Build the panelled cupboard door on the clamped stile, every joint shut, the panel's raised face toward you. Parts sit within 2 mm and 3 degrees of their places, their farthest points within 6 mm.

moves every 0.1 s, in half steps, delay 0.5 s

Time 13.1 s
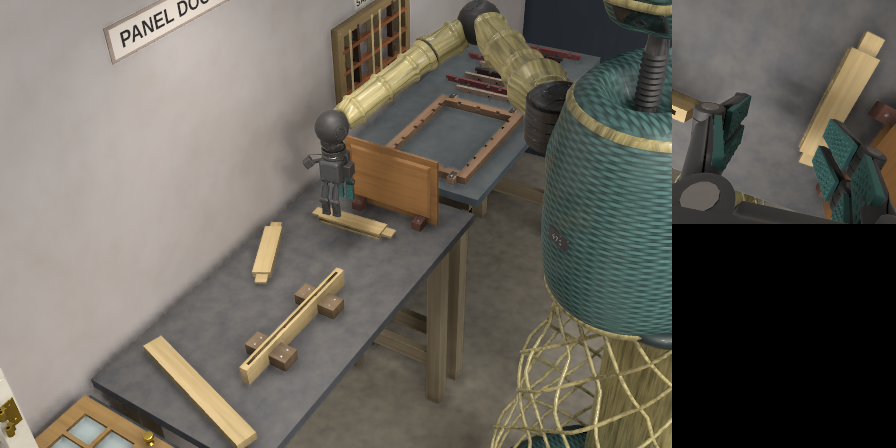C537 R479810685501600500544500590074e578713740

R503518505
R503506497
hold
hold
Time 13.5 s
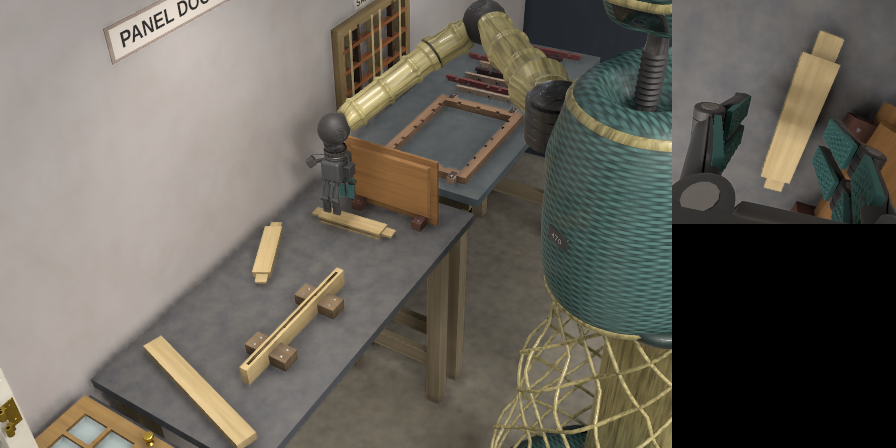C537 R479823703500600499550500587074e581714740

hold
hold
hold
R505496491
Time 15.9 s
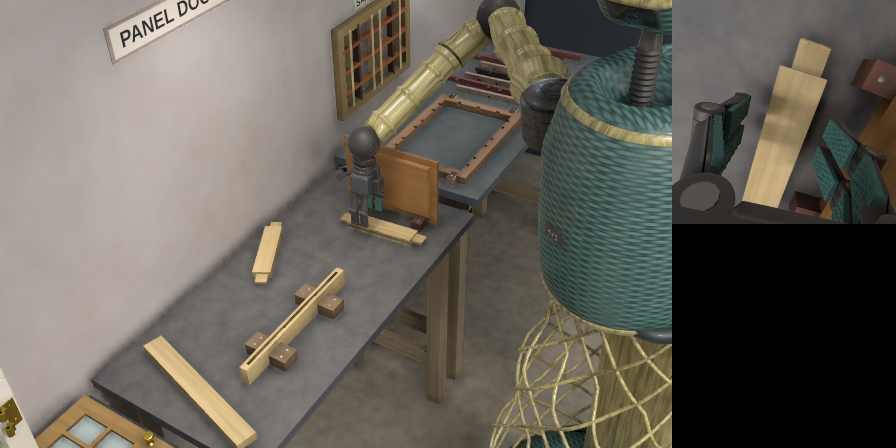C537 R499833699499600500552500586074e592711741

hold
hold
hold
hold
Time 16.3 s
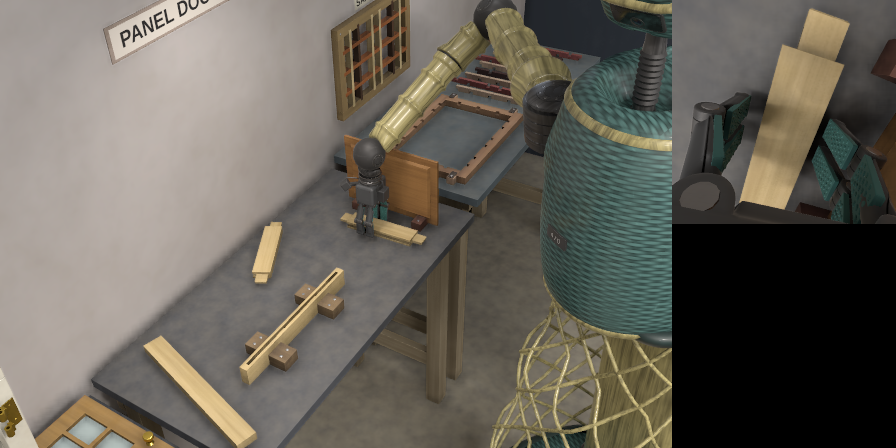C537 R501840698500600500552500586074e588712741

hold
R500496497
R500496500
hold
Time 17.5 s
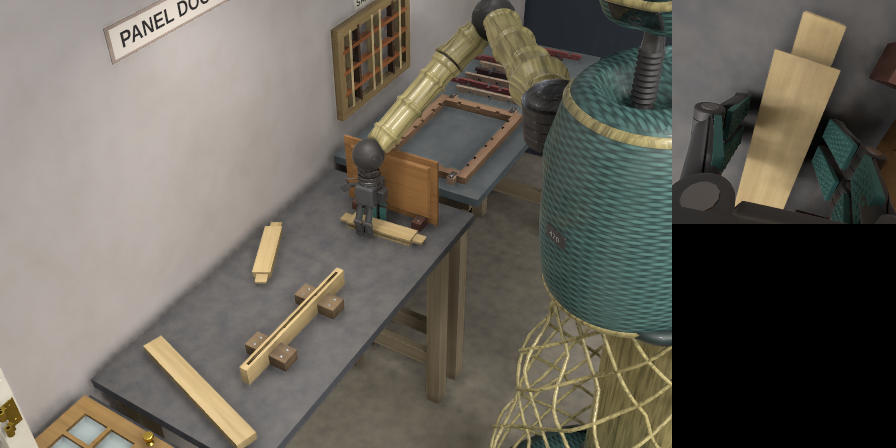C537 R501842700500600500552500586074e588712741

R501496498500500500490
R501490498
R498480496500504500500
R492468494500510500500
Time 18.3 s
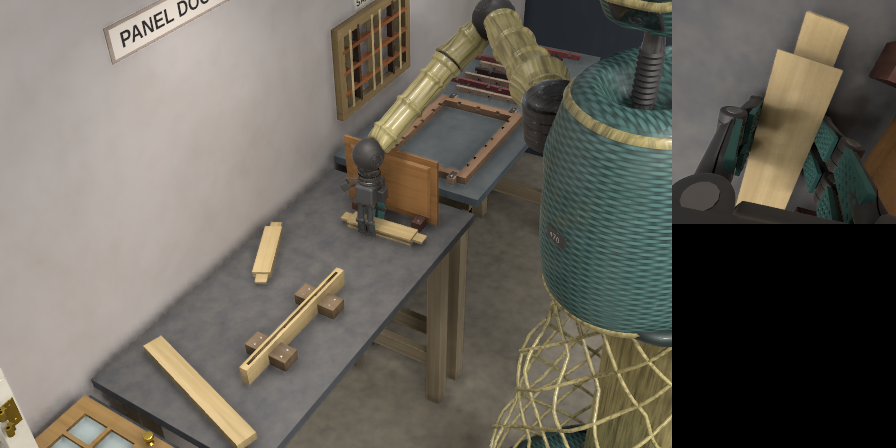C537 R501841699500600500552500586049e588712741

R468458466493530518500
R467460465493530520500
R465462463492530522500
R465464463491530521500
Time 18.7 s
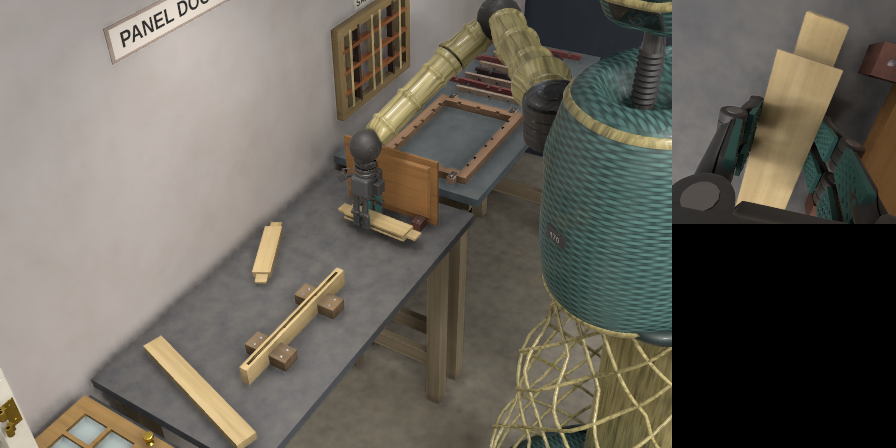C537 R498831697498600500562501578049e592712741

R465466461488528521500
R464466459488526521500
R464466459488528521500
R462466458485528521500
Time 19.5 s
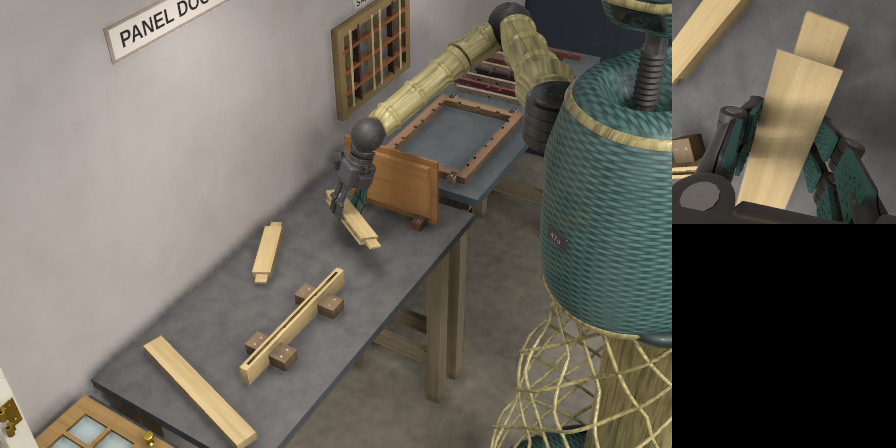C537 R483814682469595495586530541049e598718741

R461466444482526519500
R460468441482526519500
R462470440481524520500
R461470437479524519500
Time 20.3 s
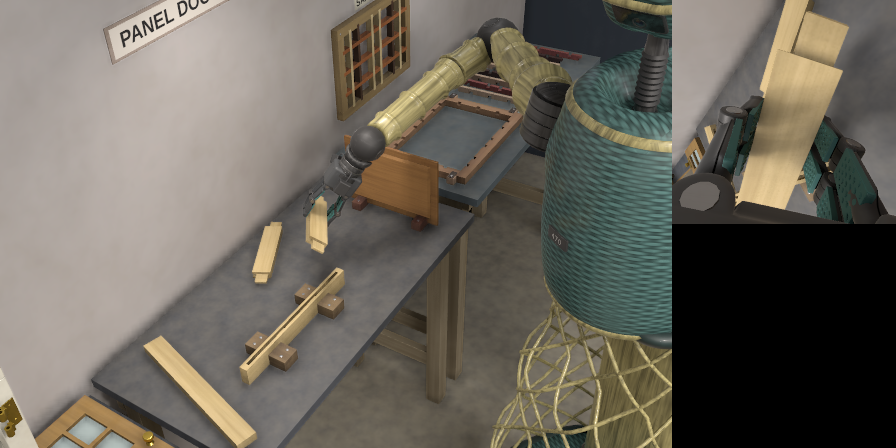C537 R465800660439579492579560493049e589728740

R464478431479524516500
R469482438482522516500
R472484443484522516500
R472486443483522514500
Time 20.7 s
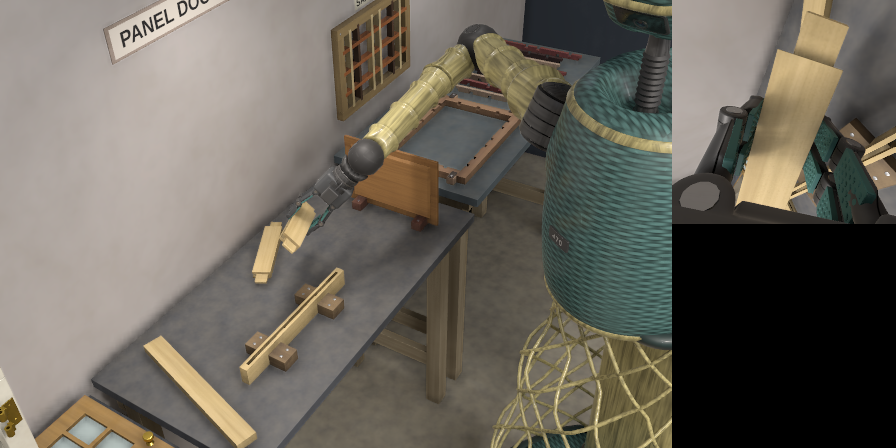C537 R456794646427568494566568468049e575730738

R471490437483522514500e373436431
R472492433483524514500
R473494429482526516500
R472492427479526519500
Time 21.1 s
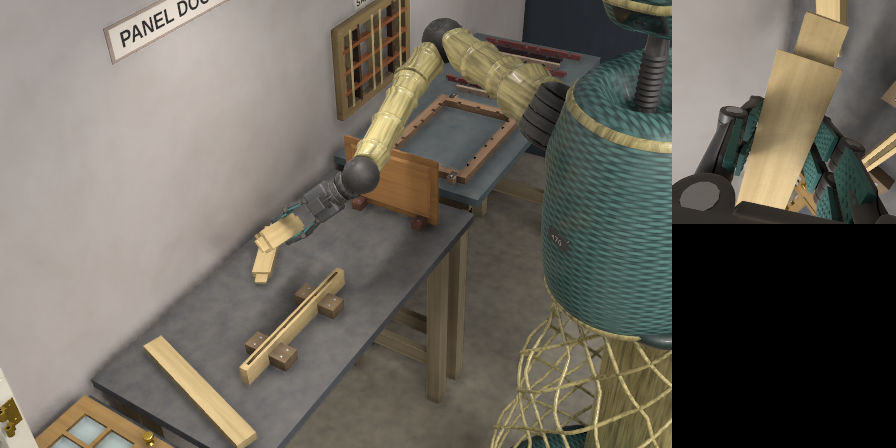C537 R448790632419558499550569447049e550720732

R476496428481526520500
R479500431482526519500
R479502431481526520500e409504391
R481504432482524522500e419508391
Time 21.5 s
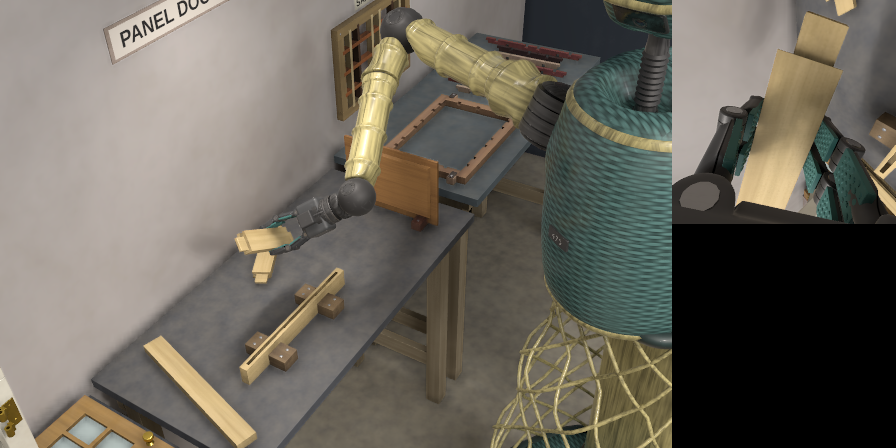C537 R442788619413549507532565431049e522705718

R484506435482524522500e432524400
R484508438482524522500
R486510439484522523500
R489516441484520526500
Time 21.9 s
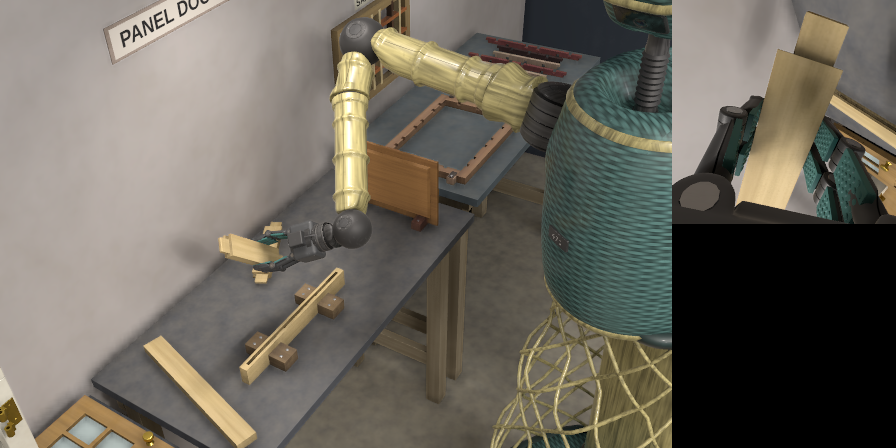C537 R436787604410538519507557418049e498702695

R492520441483520527500
R495518449484518523500
R499518460489512517500e476516426
R497516472491510514500e469452396
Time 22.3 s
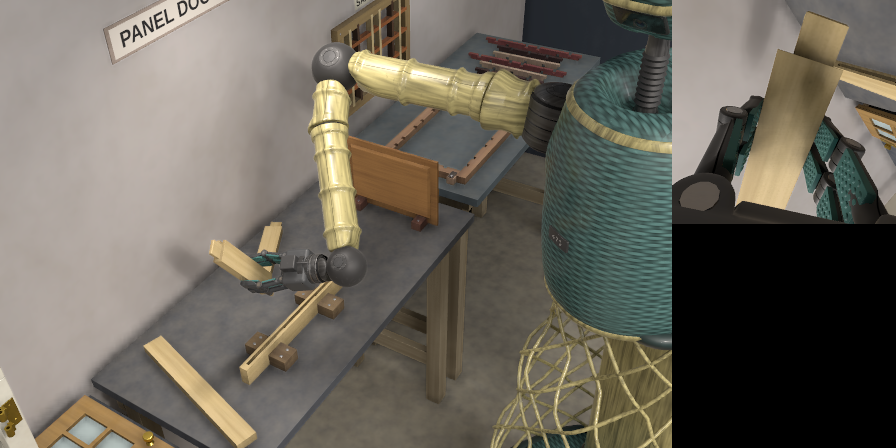C537 R431789590409527532482544412049e482707671

R498512475491510514500
R497514472490512515500
R498528475489512517500e481428338
R496528473489512519500e489438335
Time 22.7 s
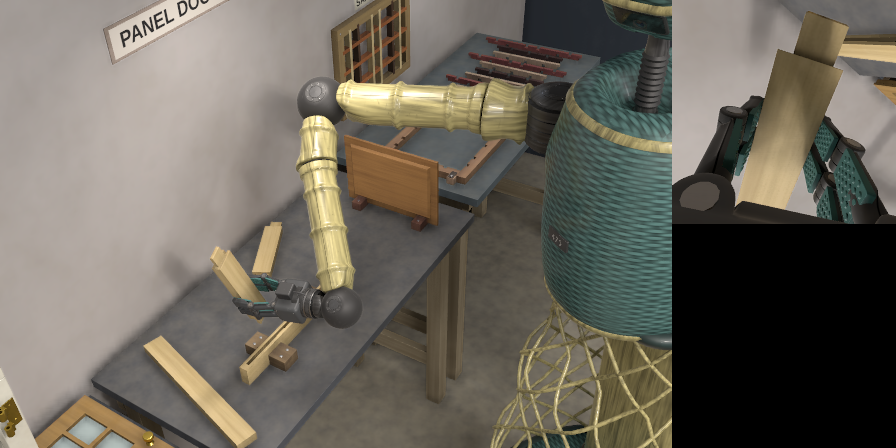C537 R429793578411515543462527412049e474719653

R500528474490512518500e499482372
R503528484491510514500e503504412
R498520496494506508500e502506450
R500514500e502504473
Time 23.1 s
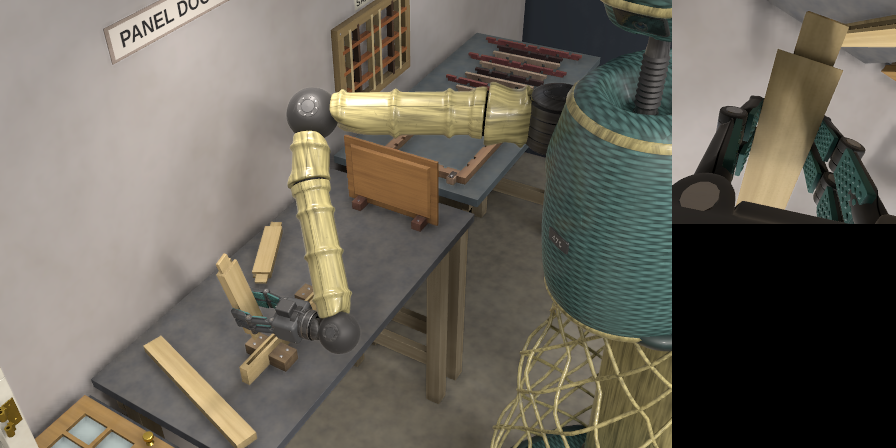C537 R428798572413508549452516413049e469712632

R501506498499500502500e502500486
hold
hold
hold
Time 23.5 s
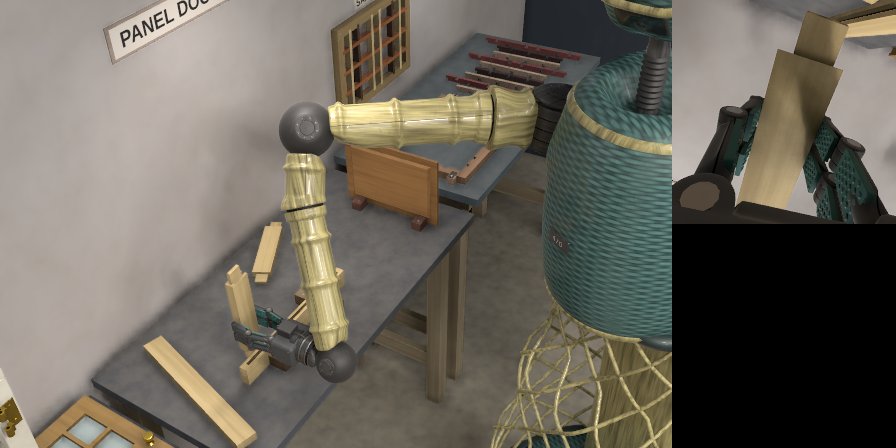C537 R428804567417500556444502417049e468705603

hold
hold
R502500501
hold
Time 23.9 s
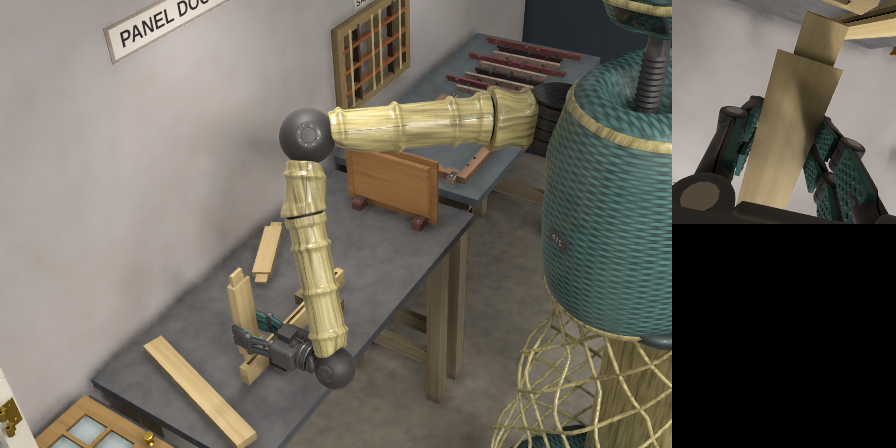C537 R428806567418500557443500418049e468706599

R500500503
hold
hold
hold
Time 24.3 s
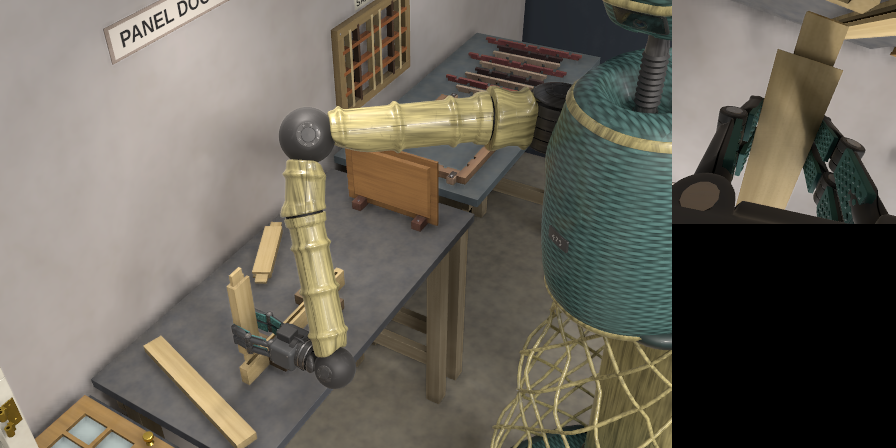C537 R428806567418500557443500418049e468706599

R500502500
R502506501
R502508501
R502508501
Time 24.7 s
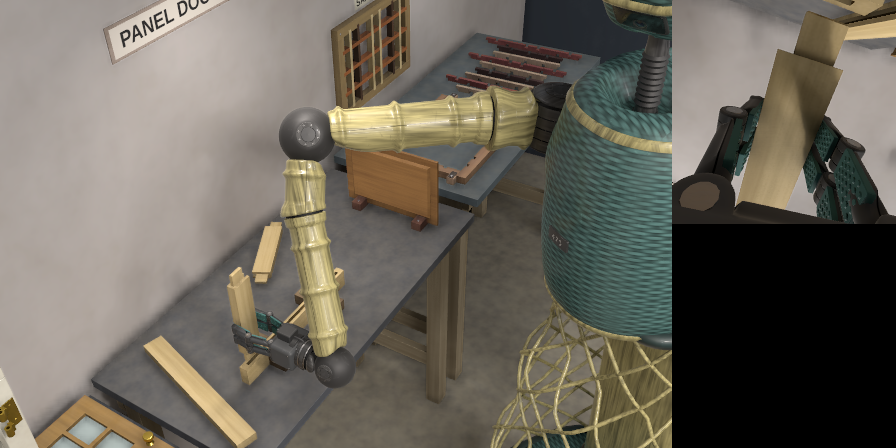C537 R428807567418500557443500418049e468706599

R502508501
R500508503
R500508503
R500508500
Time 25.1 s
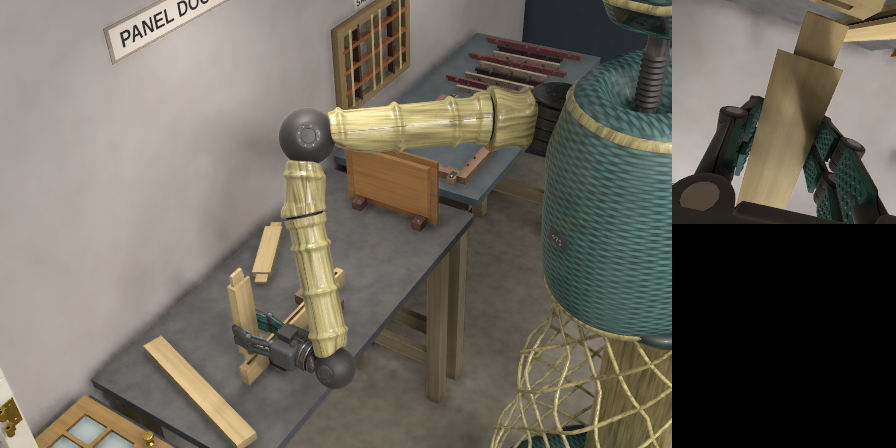C537 R428808568418500557443500418049e468706599

R500506497
R498502496
R498504496
R498508496
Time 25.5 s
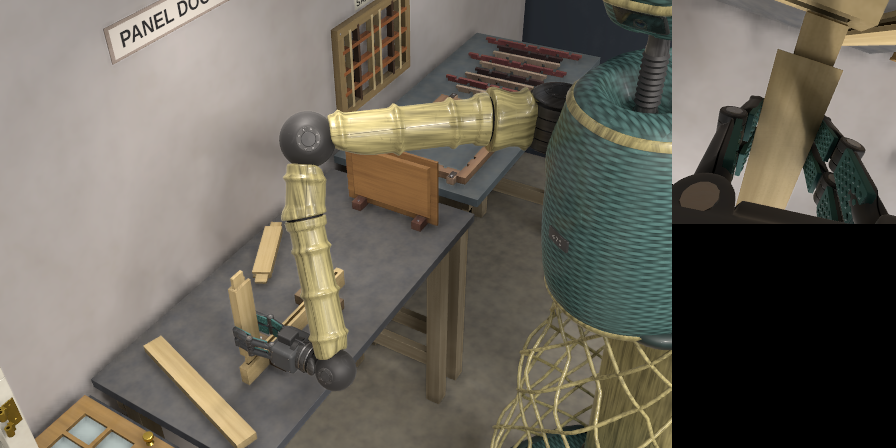C537 R428809568418500557443500418049e468708599

R500512497
R500514497
R498516499
R498520499
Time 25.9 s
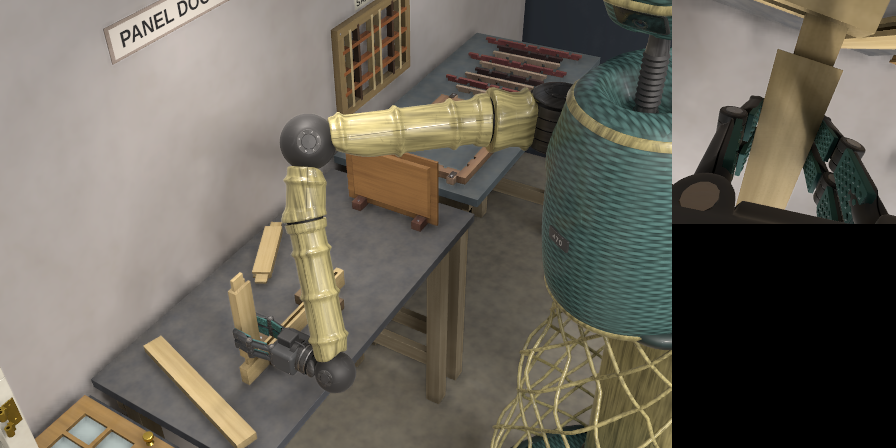C537 R428811568418499557443501418049e468709599

R500522500
R500522500
R499522502
R500522500
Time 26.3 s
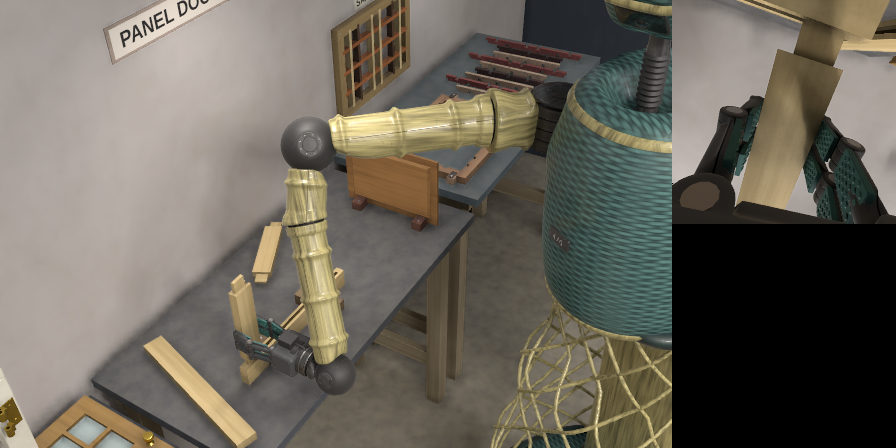C537 R428812568418499557443501418049e468711598

R502522501
R500522500
R500524500498500496500
R500526500497500495500
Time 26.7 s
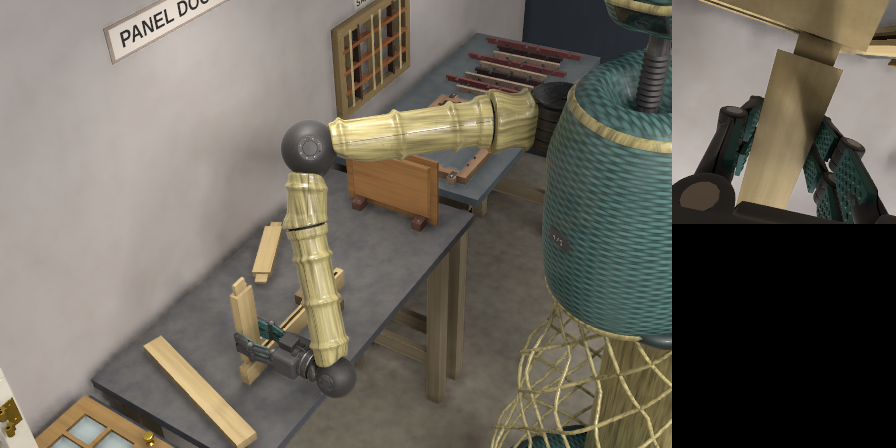C537 R428814568418498557443500418049e468713598

R500526500
R500524500
R500518500
R500514500
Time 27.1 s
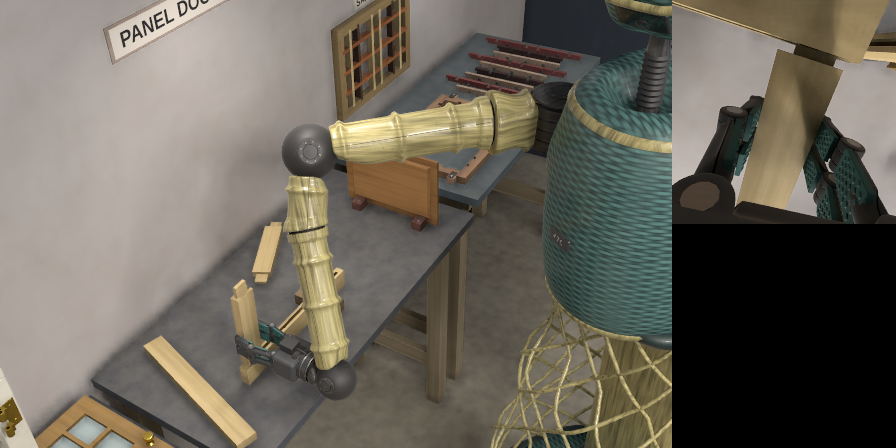C537 R428816568418498557443500418049e468714597

R502508501498500499500
R503506500
R503504500
hold
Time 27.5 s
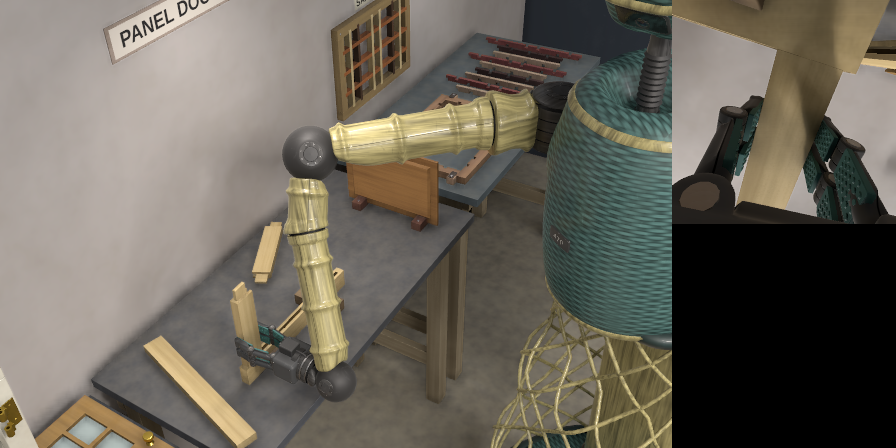C537 R428818568418499557443500418049e468716597

hold
R500500500500500500500
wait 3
R500500500500500500524
R501502498
R503504500
hold
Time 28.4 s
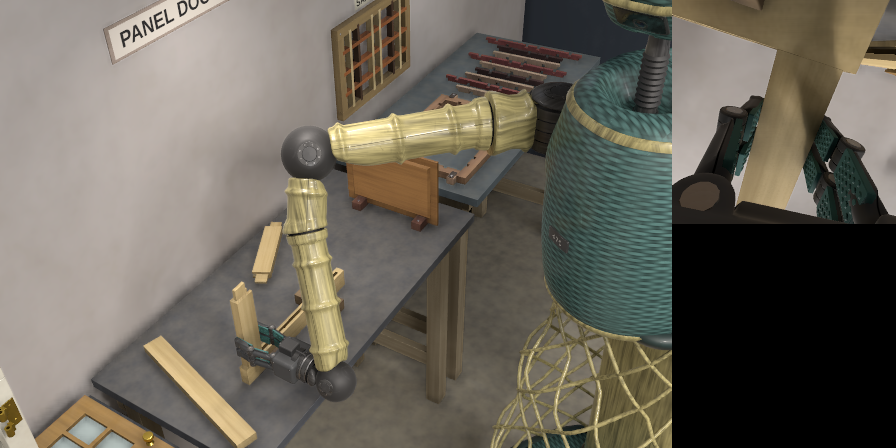C537 R428818568418499557443500418049e468716598

R501502498
R505500497
R512498492
R523496485501500496500
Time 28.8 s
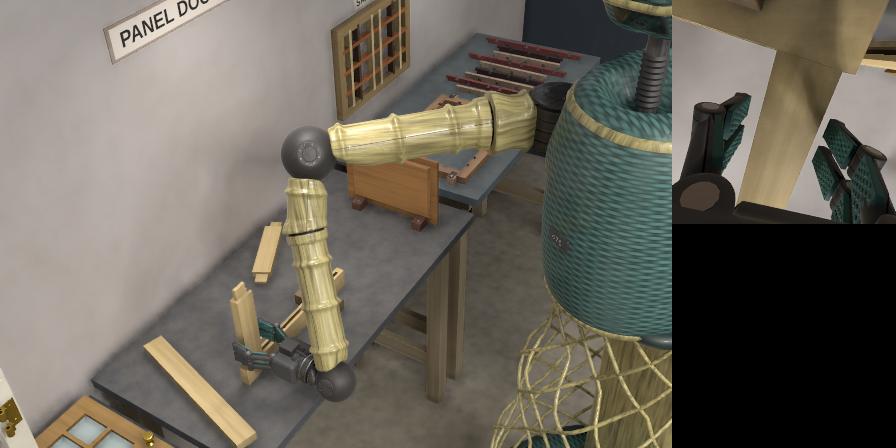C537 R428818568418500557443500418074e468716598

R535494480502500491500e498488483
R546486479504498485500e501474483
R551476482507498480500
R551464495509500474500e504432483
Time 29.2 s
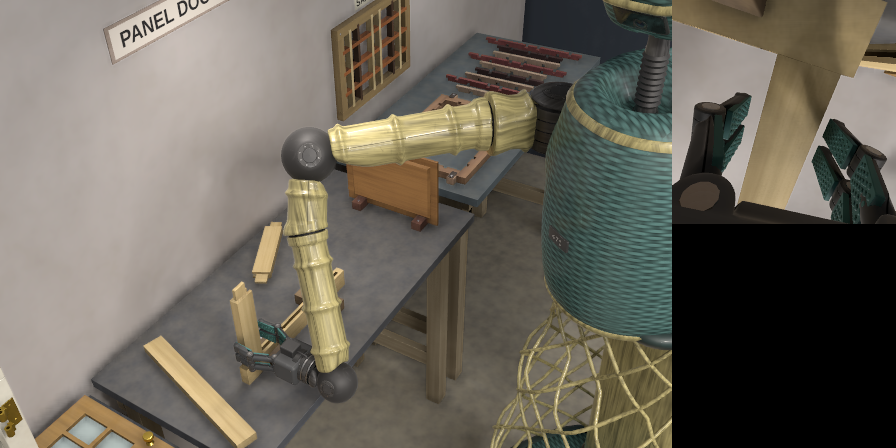C537 R429818568418500557443500418073e468716597

R546454510510500469500e510396469
R542448522512498466500e514388483
R537448533511496465500e512398523
R526450547509496464500
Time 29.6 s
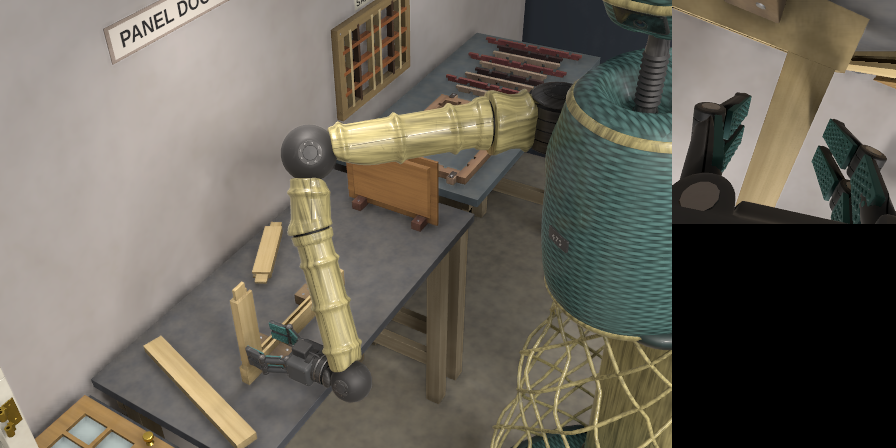C537 R436817564418504556444505417073e468713594

R517454558511496465500
R511460561511494465500
R509464562510492466500
R503468568510490466500
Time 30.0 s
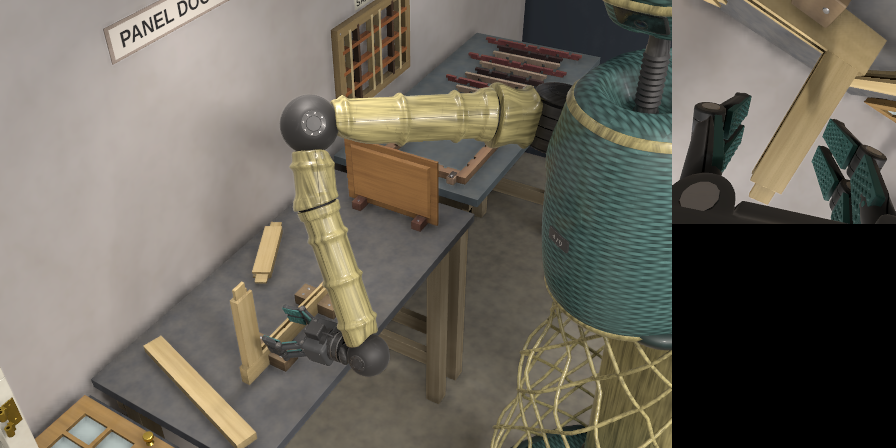C537 R447806566419520555450527417073e470694591

R500474572510490466500
R495480571508488465500
R494484570507486467500
R491486570506486468500e540448590
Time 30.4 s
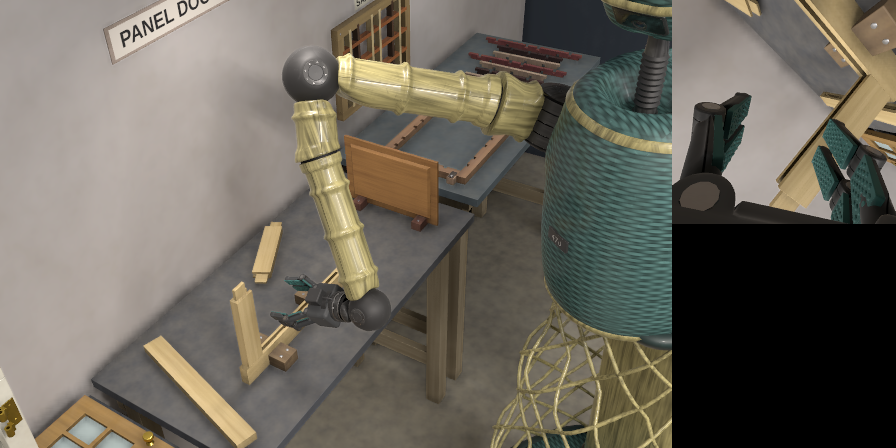C537 R451797578424537553464545418073e473675605

R488490574508484468500
R486494574507484470500
R484498573506484468500
R484500573504482470500
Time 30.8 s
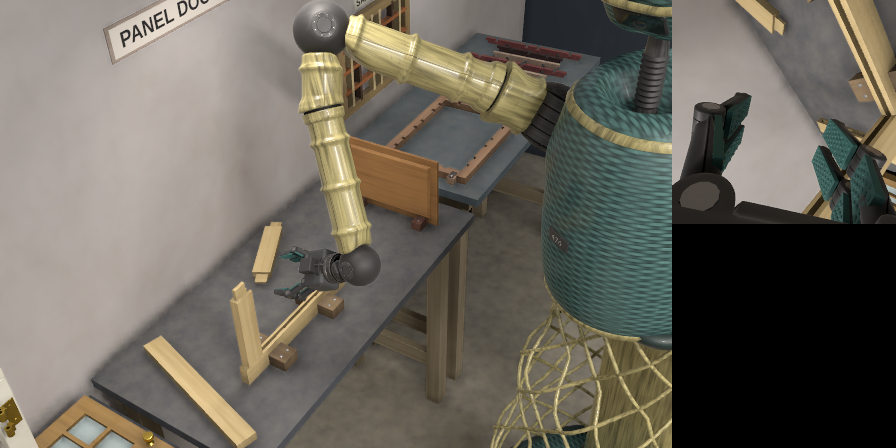C537 R451792594431553549486557419073e479661626

R482502571504480470500
R484504570503478468500
R481506570501478470500
R479510569502478473500
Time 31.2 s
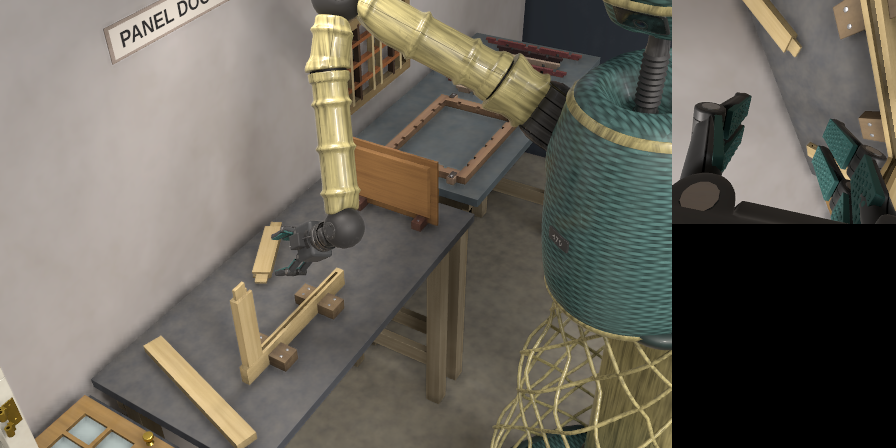C537 R448790610439566544510561421073e488650645

R478514567502478473500
R478518567500476472500e517480504
R479520566499476473500e508482491
R480522564498474475500e504494498
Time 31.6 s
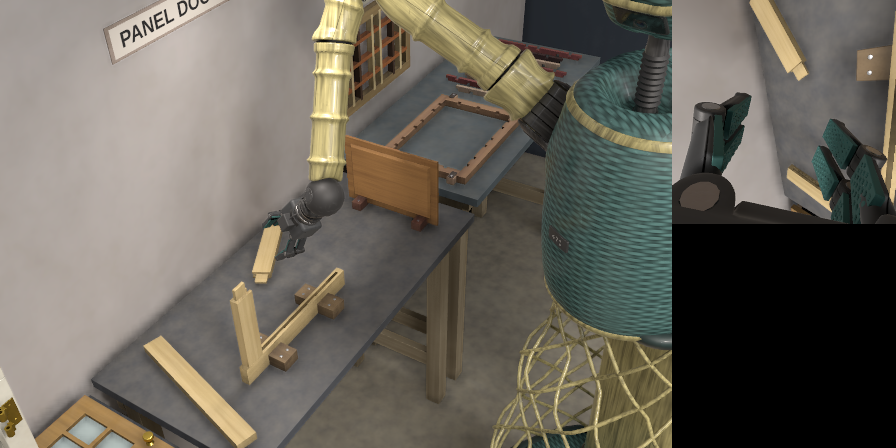C537 R444791626450579536537557427073e498644661

R479524563498474475500e499506507
R480526559498476477500e495514509
R479528553497476479500
R480532549495474481500
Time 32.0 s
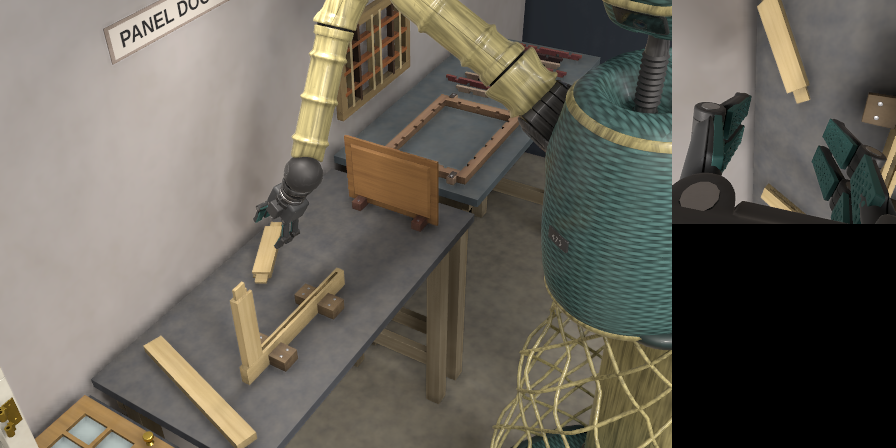C537 R439795641462588528561547436073e504640666

R481536552494474479500
R484544554492474478500
R483550548491472480500
R484556541491470480500
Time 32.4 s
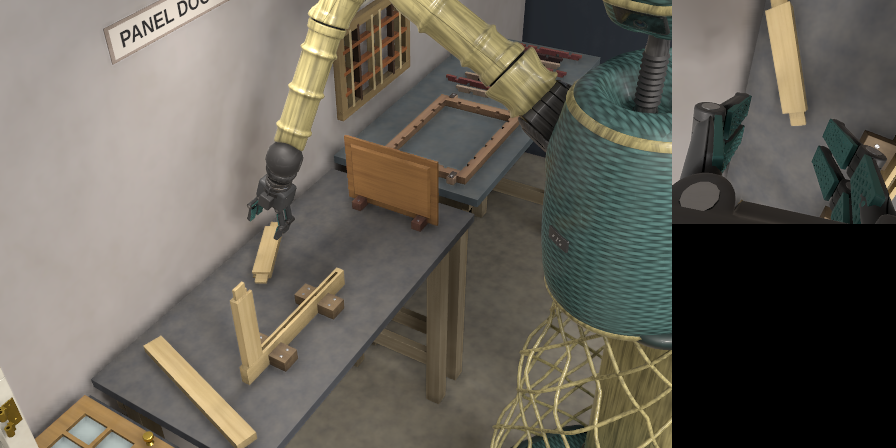C537 R435801655474595519579532448073e504641667

R487560531491470482500
R492558522493474486500
R497550513495480491500
R499538504497486495500
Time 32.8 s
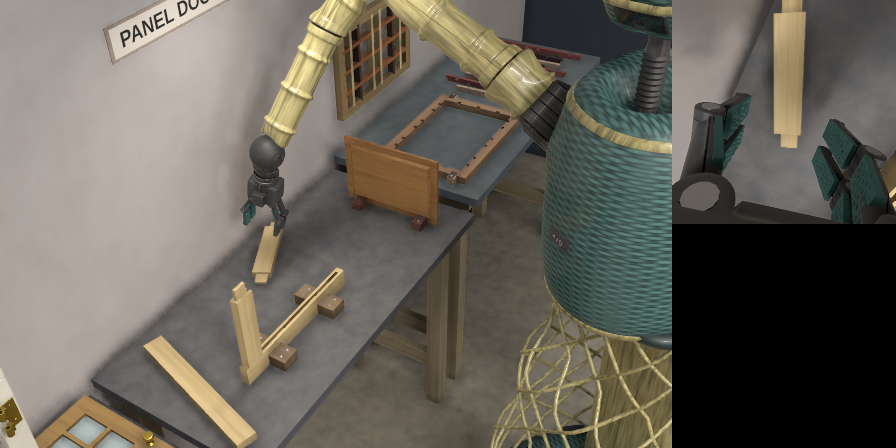C537 R430810666487599510592516464073e506655685

R501524496498492499500
R504510493
R504500493
hold
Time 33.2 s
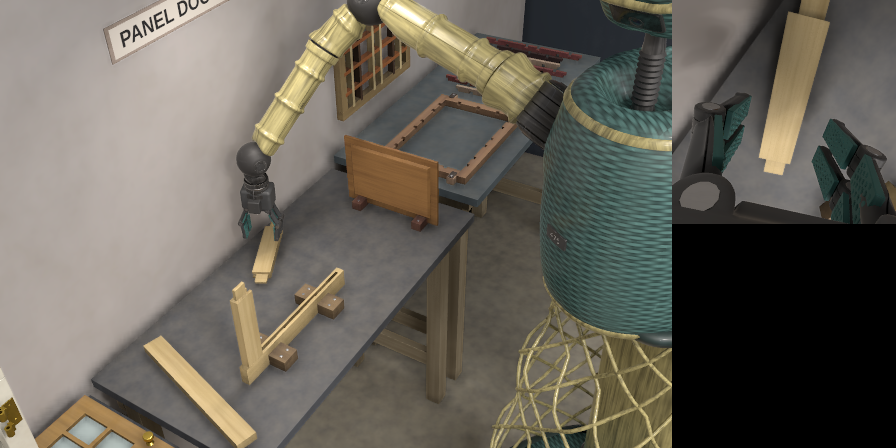C537 R427824674499600502598502483073e507676698

R502496494500500500500
hold
R503500497
hold
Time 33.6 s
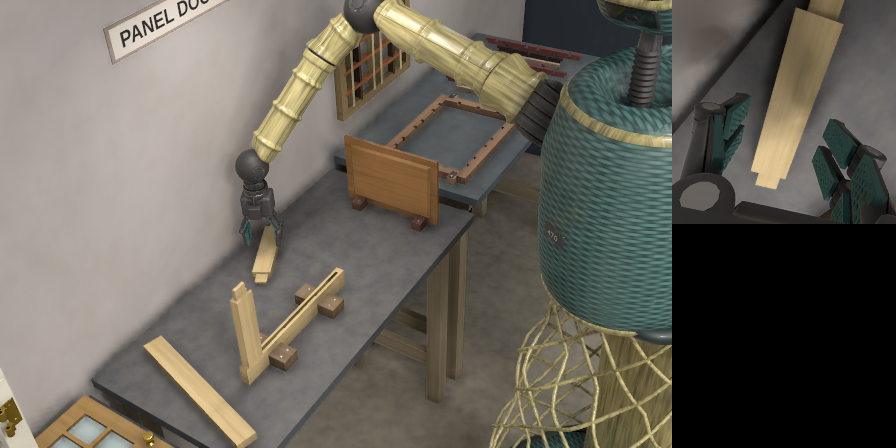C537 R427829675500600500599500488073e506682698

hold
R502504501
R502506501
R500506503
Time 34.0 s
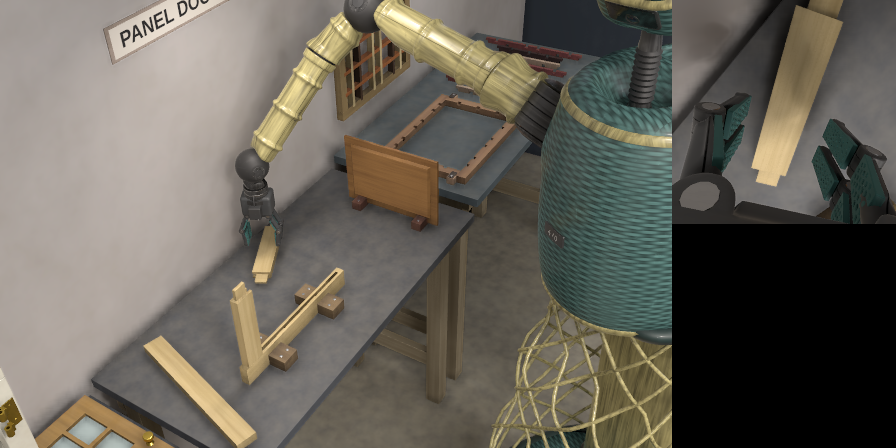C537 R427828674500600500599500488073e506681698

hold
hold
R499506504
R500508500
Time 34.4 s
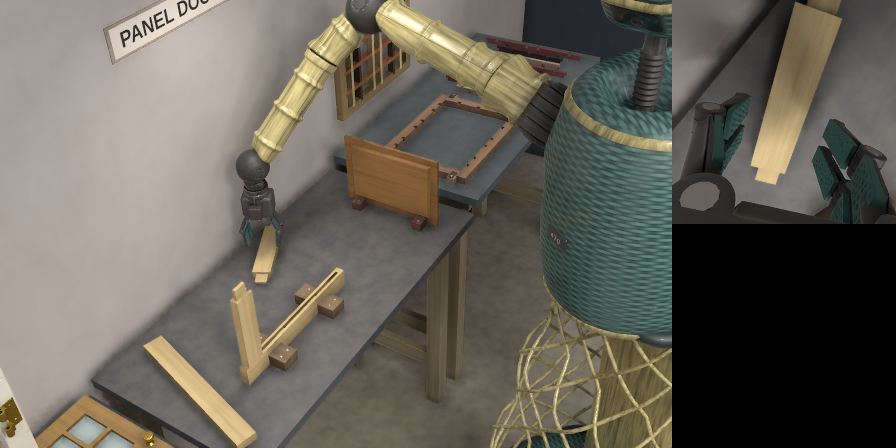C537 R427828673500600500599500488073e506682699

R503516497
R504524495e488510490
R504532495
R503536497
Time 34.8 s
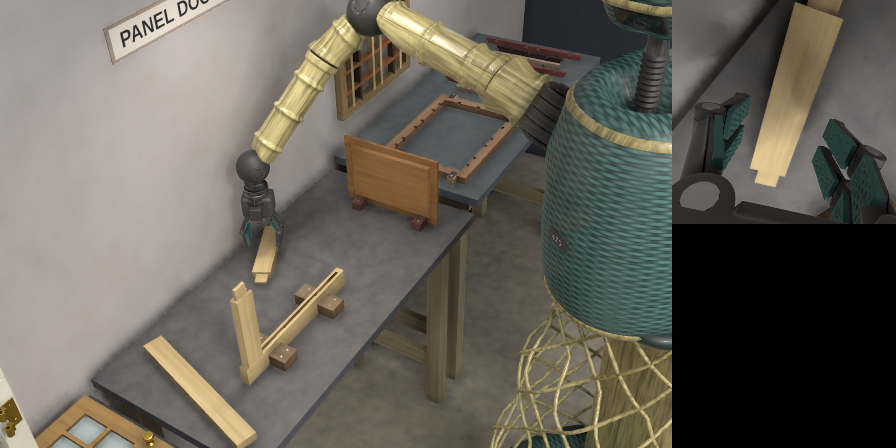C537 R427829674500600500599500488073e506684699

R504534498
R504528498
R503520500
R501512498
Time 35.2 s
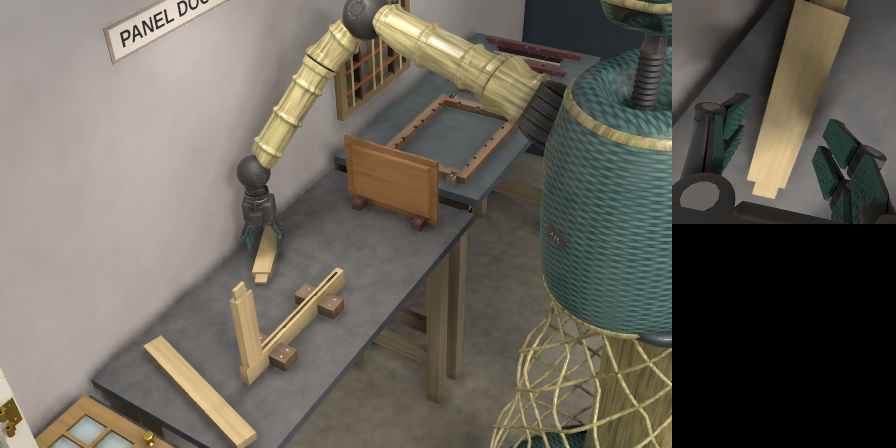C537 R427834675500600500599500488073e504685698

R500506500
R502502501
hold
hold
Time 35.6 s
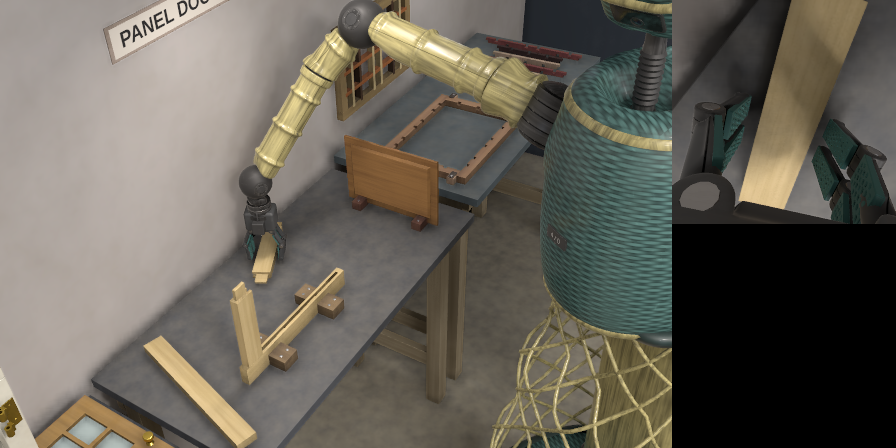C537 R428842674500600500599500488073e501690696

hold
hold
R500496497
R500494497
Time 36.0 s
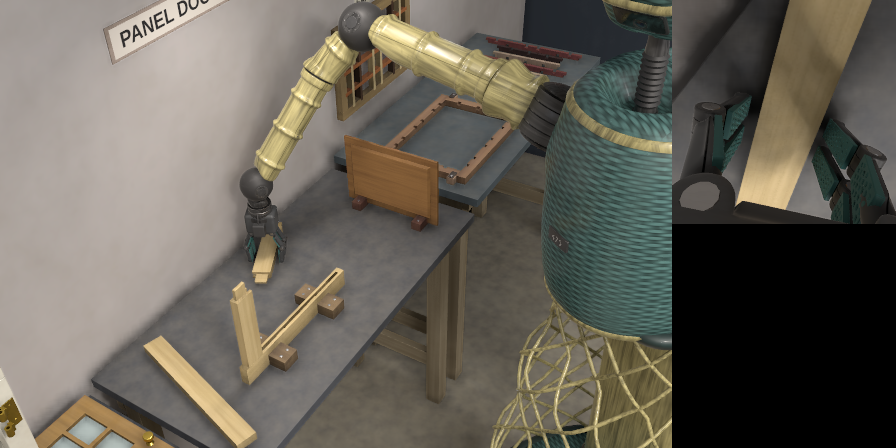C537 R428843674500600500599500488073e500691696

hold
R501496498
hold
hold
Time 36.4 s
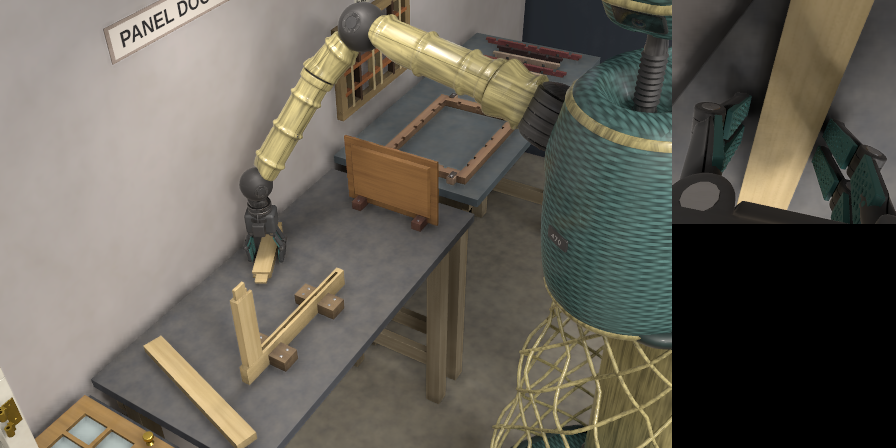C537 R428843675500600500599500488073e501692696

R501500498500500500460
R500500500500500500460
R500500500500500500460
R501498498500498500460
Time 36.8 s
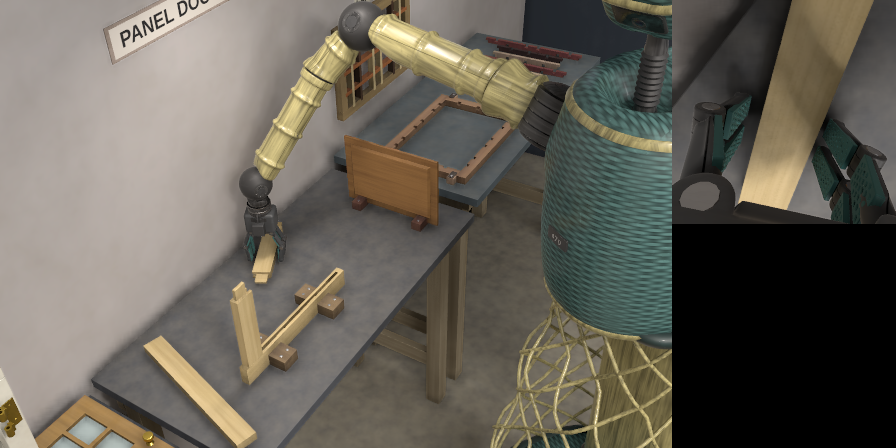C537 R428842675500600500599500488073e501691696

R501498498500498500490
R501498498500500500490
R501494498500500500490
R501488498
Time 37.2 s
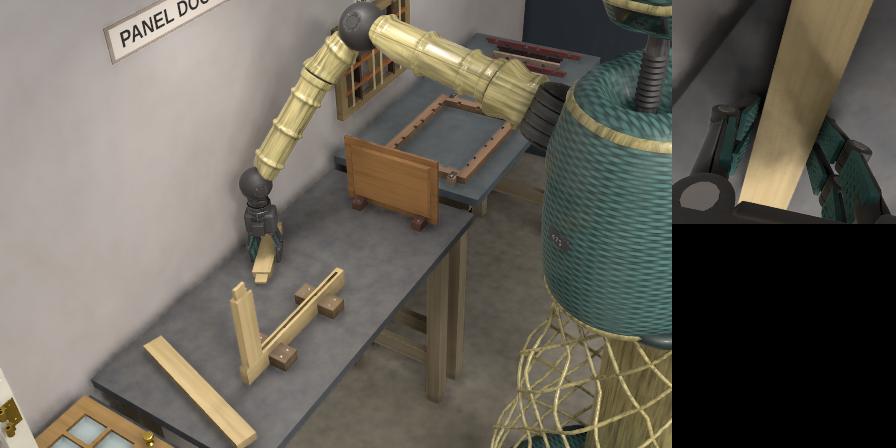C537 R427842675500600500599500488049e501692696

R501478498504498501500
R503468497510496503500e494456479
R505454491518494507500e485436462
R509444486525490508500e479420444
